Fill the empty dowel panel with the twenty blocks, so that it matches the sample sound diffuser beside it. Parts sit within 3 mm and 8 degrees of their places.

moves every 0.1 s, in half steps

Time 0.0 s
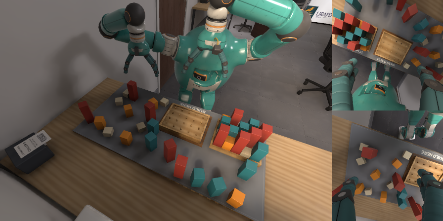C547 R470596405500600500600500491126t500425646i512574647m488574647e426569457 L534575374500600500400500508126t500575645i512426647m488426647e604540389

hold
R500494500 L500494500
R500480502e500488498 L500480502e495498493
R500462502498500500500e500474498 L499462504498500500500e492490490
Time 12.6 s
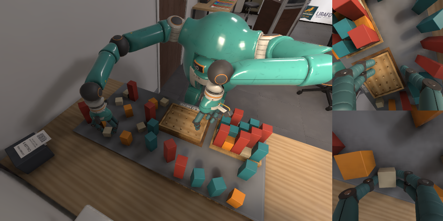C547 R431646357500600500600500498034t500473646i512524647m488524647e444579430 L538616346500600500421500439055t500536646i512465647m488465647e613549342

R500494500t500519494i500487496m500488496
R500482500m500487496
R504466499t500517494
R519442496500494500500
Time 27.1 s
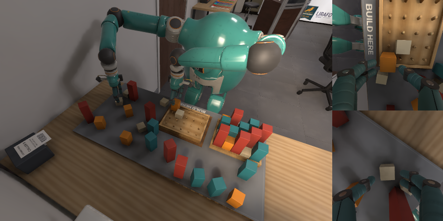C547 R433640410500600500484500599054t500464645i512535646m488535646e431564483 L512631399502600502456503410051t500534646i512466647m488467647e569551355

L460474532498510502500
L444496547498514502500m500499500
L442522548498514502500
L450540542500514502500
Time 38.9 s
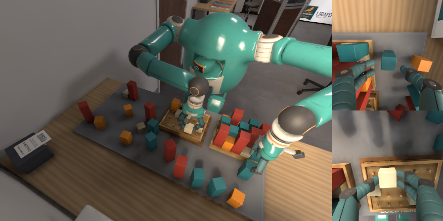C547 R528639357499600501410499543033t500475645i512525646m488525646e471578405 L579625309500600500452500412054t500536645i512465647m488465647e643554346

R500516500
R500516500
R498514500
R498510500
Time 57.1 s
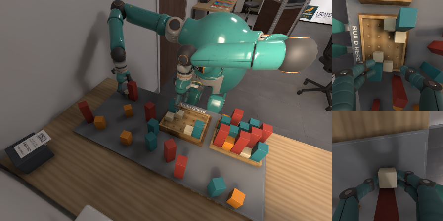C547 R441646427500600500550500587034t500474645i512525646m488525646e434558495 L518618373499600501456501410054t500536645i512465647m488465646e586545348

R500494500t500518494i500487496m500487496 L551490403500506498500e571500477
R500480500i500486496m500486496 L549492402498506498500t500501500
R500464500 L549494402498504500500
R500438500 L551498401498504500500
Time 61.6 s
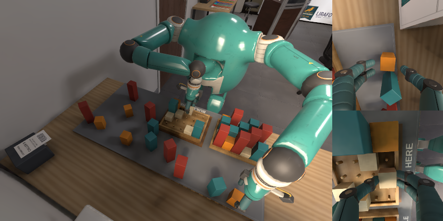C547 R531641388500600501543499590033t500475645i512525646m488525646e460576412 L562633285500600500443500418055t500537645i512465647m488465646e613564339

R500516500
R500514500
R500510500
R500506500
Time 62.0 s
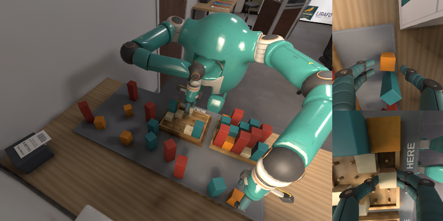C547 R531643388500600501543499590033t500475645i512525646m488525646e460578412 L562633285500600500443500418055t500537645i512465647m488465646e613564339

hold
hold
R500500500
hold
hold
hold
R500500500
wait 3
R500502500t500512497i500490498m500490498 L500520502t500495500i500505500m500505500
R500504500t500504499i500497499m500497499 L500538502
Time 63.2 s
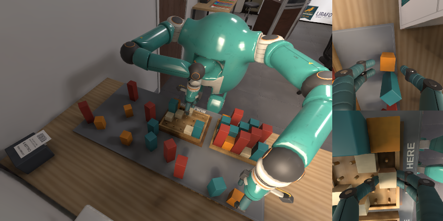C547 R531643388500600501543499590033t500475645i512525646m488525646e460578412 L562634285500600500443500418053t500536645i512465647m488466646e613565338

Rt500499500i500501500m500501500 L500538500t500495500i500505500
R500500500t500498500i500502500m500502500 L500526500t500495500i500505500m500505500
R500486500t500497500i500503500m500503500 L500512500t500496500i500505500m500505500
R498466500t500495500i500504500m500504500 Lt500495500i500505500m500505500
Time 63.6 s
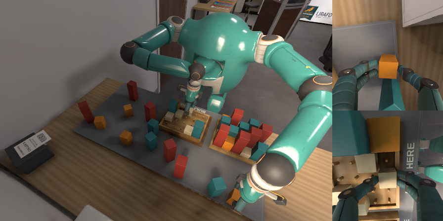C547 R531642388500600501543499590038t500472645i512527646m488527646e460577412 L562640285500600500443500418040t500529645i512472647m488472646e613568338

R488438499500496500500t500491500i500508500m500508500 L500500500t500495500i500505500m500504500
R475420501500492500500 Lt500496500i500505500m500504500
R455416500500486500500 Lt500499500i500501500m500501500
R436426500500482500500 Lt500493498i500505498m500505499
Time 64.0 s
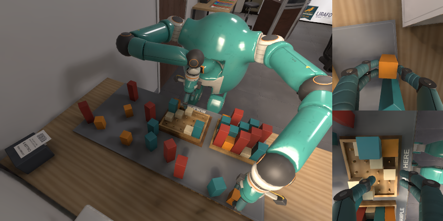C547 R526626388500600501538499593053t500464645i512534646m488534646e456568415 L562640285500600500443500418035t500527646i512475647m488475647e613568338

R422440499500476500500 L500498500t500486496i500510497m500510498
R412454499500474500500 L500494500t500482494i500513496m500513496
R406464497500472500500 L500480500i500513496
R404474499500470502500 L498462500t500483494i500515496m500514496
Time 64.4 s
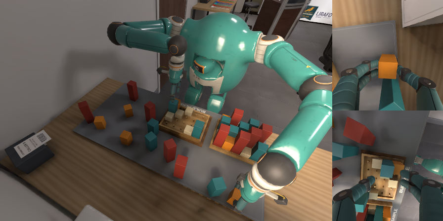C547 R507615388501600501519499598054t500464645i512535646m488535646e445563429 L562639285500600500443500418033t500525645i512475646m488475646e613567338

R402482500500470502500 L498434500
R400488498500470500500 L499412504i500514496
R400496500500470500500e471496565 L491406521
R400502500500468502500e473496566 L480414543500498500500
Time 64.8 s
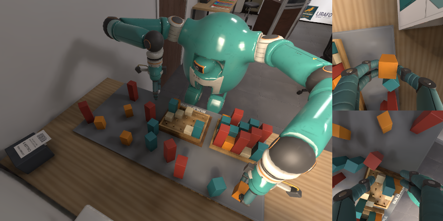C547 R486612388500600501497499600054t500464645i512535646m488535646e437562444 L561622287500600500443500418033t500525645i512476646m488476646e615559339

R400508498498468502500e479502559 L471428565500496500500
R400514498498470502500e482508553 L466444580500496500500
R402524498500470502500e486508546 L460456587502496500500e512462511
R408536500500470500500 L459468593502494498500
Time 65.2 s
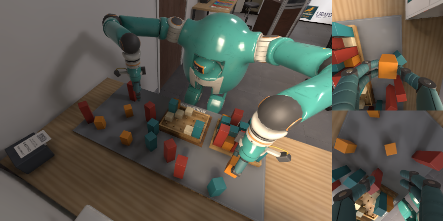C547 R464616388500600500475500597054t500464645i512535646m488535646e433564456 L554609304500600500445500416033t500525645i512476646m488476646e619550341

R420546499500476500500 L456474595500494500500
R438558501500482502500 L456486597502494498500
R466554498500488502500 L456488597502494500500
R490546500 L456494597502494500500
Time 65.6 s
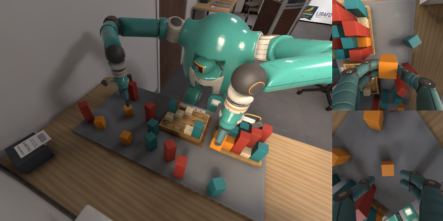C547 R450627388500600500461500592054t500464645i512535646m488535646e431568460 L544605325500600500449500414033t500525645i512476646m488476646e617545343

R500532500 L455500599502494500500
R500520500 L453504598
R500512500 L456510597500496500500e457486507
R502508500 L456516595500494500500e449486509
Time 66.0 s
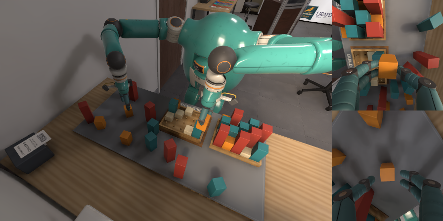C547 R450632388500600501461499592054t500464645i512535646m488535646e431570460 L534606346500600500452500412033t500525645i512476646m488476646e609542344

L459526593502494500500e447494509
R500502500 L459536591502494500500
L463550582
L468558569500496500500
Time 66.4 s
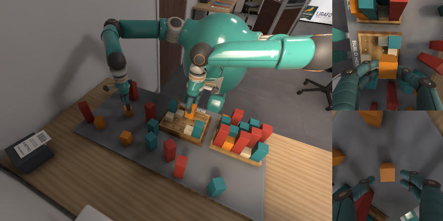C547 R450633388500600500461500592054t500464645i512535646m488535646e431570460 L525613366500600500456500410033t500525645i512476646m488476646e597542346

L480560543
L492552519
L499536506
L500522502
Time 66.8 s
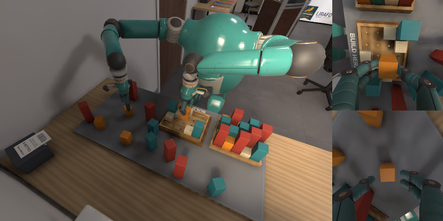C547 R450633388500600500461500592054t500464645i512535646m488535646e431570460 L523624372501600500457501410033t500525645i512476646m488476646e590547346

L500514500
L500510498
hold
L500500500
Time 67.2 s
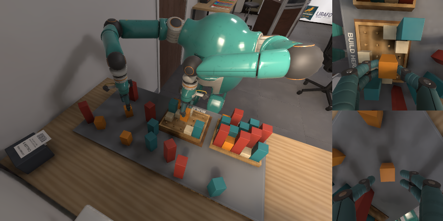C547 R450633388500600500461500592054t500464645i512535646m488535646e431570460 L523627372501600501457501410033t500525645i512476646m488476646e590548346

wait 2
L500506498502498500500
L501512496
L501516496502500502500
L500516500
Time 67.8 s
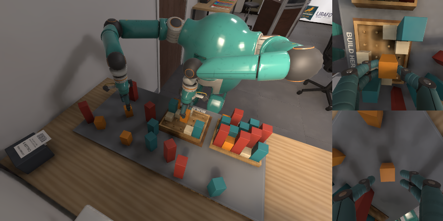C547 R450633388500600500461500592054t500464645i512535646m488535646e431570460 L523629372500600502457501410033t500525645i512476646m488476646e591550345

L500516500500500500500
L500518500
L500518500
L500518502
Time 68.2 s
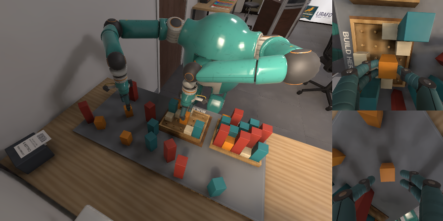C547 R450633388500600500461500592054t500464645i512535646m488535646e431570460 L523633372500600502457501410033t500525645i512476646m488476646e590552345

L500516502
L500516500
L500514500
L500512500
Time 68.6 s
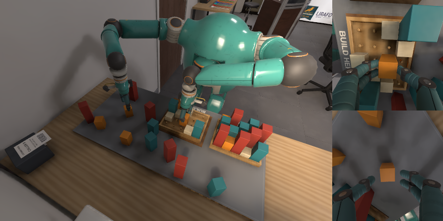C547 R450633388500600500461500592054t500464645i512535646m488535646e431570460 L523636372500600502457501410033t500525645i512476646m488476646e589554344

hold
hold
R500520500t500504500i500496500m500496500 Lt500487496i500510497m500511497
R500540500498502500500t500505500i500495500m500495500 L500500500500498500500t500496499i500504499m500504499
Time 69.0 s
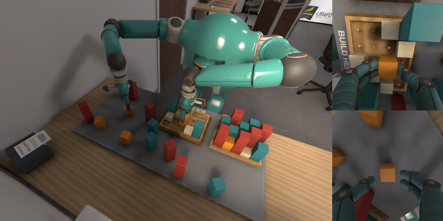C547 R450634388500600500461500592053t500464645i512534646m488534646e431571460 L523637372500600502457501410033t500525645i512476646m488476646e589554344

R500538500t500505500 Lt500501500i500499500m500499500
R500524500t500505500i500495500m500495500 L500498500500500500500t500502500i500498500m500498500
R500512500t500505500i500495500m500495500 L500484500t500503500i500497500m500497500
Rt500505500i500495500m500495500 L500466498500502500500t500504500i500496500m500496500e507476504
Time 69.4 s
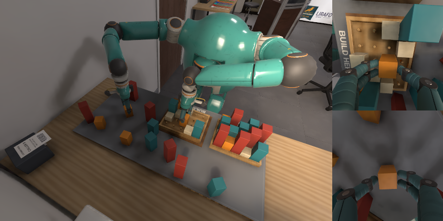C547 R450640388500600500462500592041t500471645i512528646m488528646e431574460 L523635372500600502458501409038t500528645i512473647m488473647e589554344

Rt500505500i500495500m500495500 L503444486500506500500t500508500i500491500m500491500e518468502
Rt500505500i500495500m500495500 L509430469500512500500e533466501
Rt500501500i500499500m500499500 L517434444500520500500e542474497
Rt500507498i500495499m500495499 L523446425500526500500
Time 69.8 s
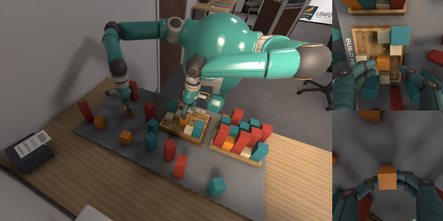C547 R450640388500600500462500592035t500473646i512525647m488525647e431574460 L525622365500600501450501413053t500535645i512465647m488465647e596547344

Rt500514495i500491497m500491497 L524458411500530500500t500501500
R500496500t500518493i500487496m500487496 L527476408500532498500
R500482500t500517494 L527484406500534500500
R500464500t500517494i500486496m500486496 L528490404500536500500
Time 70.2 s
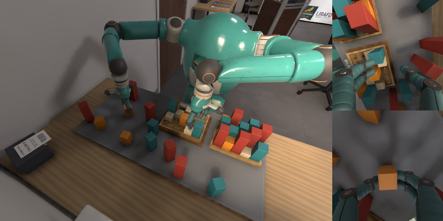C547 R450638388500600500462500592033t500475645i512525646m488525646e431573460 L530616345500600502431501428054t500536645i512465647m488465647e605548342

R502438498 L528496402498536500500
R507416497500498500500 L528500404498536500500
R518406492500492500500e505462489 L528504404498536500500
R532408487502488500500e510460474 L528508404498534502500e506514493
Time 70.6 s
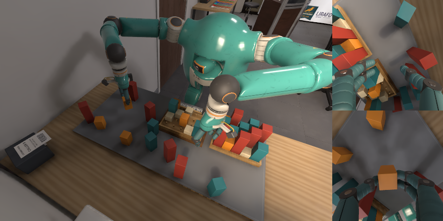C547 R452622387500600499459501591033t500475645i512525646m488525646e432566460 L536615324501600501414501449055t500536645i512465647m488465647e609552341

R549418482502482500500e513470462 L528512404500534502500
R563426475500478500500 L526510403498536502500
R574450473502474498500 L526524410498534500500
R581456467500470500500 L523520417498530500500
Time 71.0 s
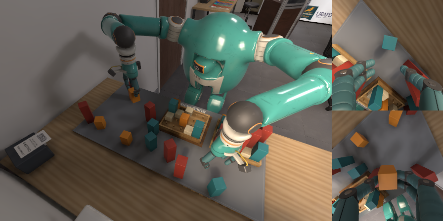C547 R465606382500600500445500584033t500475645i512525646m488525646e435561450 L542618303500600501404500472055t500536645i512465647m488465647e608557340

R587472466500468500500 L518524438500522500500
R591486467500468500500 L511526461500514500500
R591498467500468500500 L504522482498508502500
R592508465500468500500 L501518496
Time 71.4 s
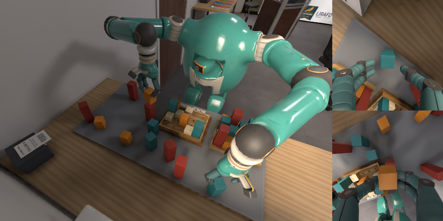C547 R485602375499600500427499568033t500475645i512525646m488525646e442561434 L545624293500600501401500483055t500536645i512465647m488465647e604561340

R589518467500468498500 L500512500
R587526468500470498500e545510438 L498508500
R578538470500472500500e543512446
R567548476500476500500
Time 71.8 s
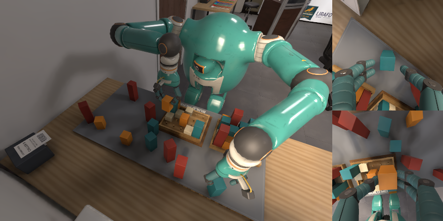C547 R504608368499600501413499549033t500475645i512525646m488525646e452563420 L545626293500600500401500484055t500536645i512465647m488465647e604562339

R544548485498484500500
R520542492
R507528497500498500500
R502518500
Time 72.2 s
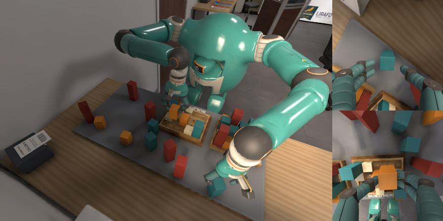C547 R510617366499600500410499543033t500475645i512525646m488525646e455567416 L545625293500600500401500484055t500536645i512465647m488465647e604562339

R500512500
R498508500
hold
hold
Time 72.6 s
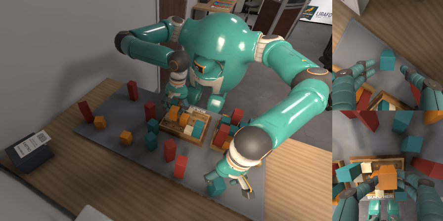C547 R510619366499600500410499543033t500475645i512525646m488525646e455569416 L545625293500600500401500484055t500536645i512465647m488465647e604562339

R500500500
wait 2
R502506500
R504514501500502502500
R504516501
